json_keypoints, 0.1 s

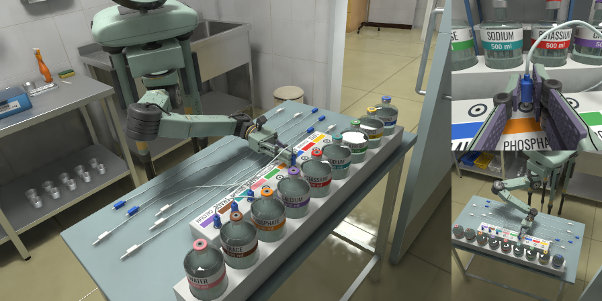R 698 292 90, 94 32 -8, 32 -95 0, 14. Base. Camera 1464 -99 666, -82 21 -53, 31 94 -12
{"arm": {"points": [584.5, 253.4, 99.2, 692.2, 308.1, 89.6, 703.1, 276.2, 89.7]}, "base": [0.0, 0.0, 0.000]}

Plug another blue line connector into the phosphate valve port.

{"arm": {"points": [584.5, 253.3, 94.2, 694.4, 301.6, 84.6, 700.9, 282.7, 84.7]}}
